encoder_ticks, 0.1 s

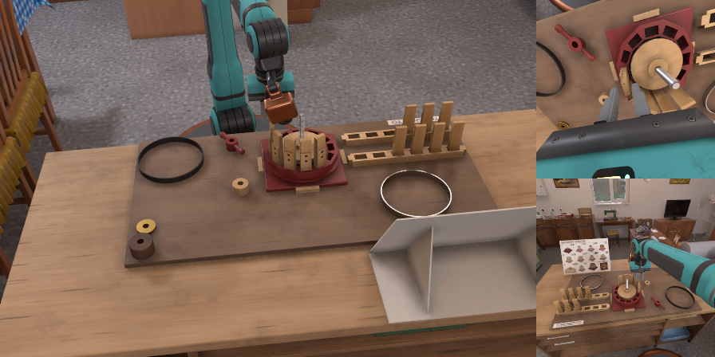R joints -19 -13 111 0 81 13, 502 148 169, 0 0 -100, -9 100 0, 24. Camera 1721 183 1049, -75 -3 -66, 0 100 -4
1836,1903,3313,2045,2973,2199,24

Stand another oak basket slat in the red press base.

1818,1903,3244,2045,3042,2182,30
